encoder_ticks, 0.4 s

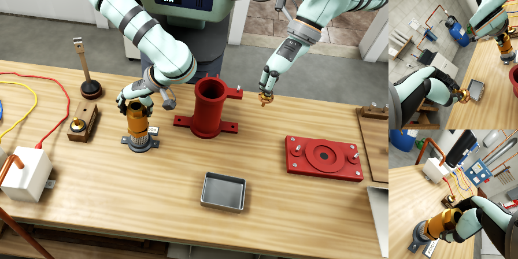R joints 127 23 -109 72 -115 126 -71, 549 -46 141, 0 0 -100, 0 -100 0, 45, tips 12 10 104, 18 69 105, 3 68 105. L joints 104 86 -62 103 125 -84 41, 551 254 302, 0 0 -100, -88 48 0, 6, tips 13 -30 104, 18 -49 105, 3 -47 105. Torso joints 156. Base. Camera 1055 132 803, -59 -3 -81, -14 99 7
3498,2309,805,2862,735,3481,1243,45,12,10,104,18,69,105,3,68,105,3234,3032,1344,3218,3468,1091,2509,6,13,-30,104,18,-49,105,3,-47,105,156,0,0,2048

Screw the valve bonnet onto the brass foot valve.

3462,2234,755,2624,820,3666,1333,32,12,10,104,18,70,105,3,69,106,3234,3033,1344,3218,3469,1091,2510,0,13,-37,102,17,-44,103,3,-44,103,156,0,0,2048
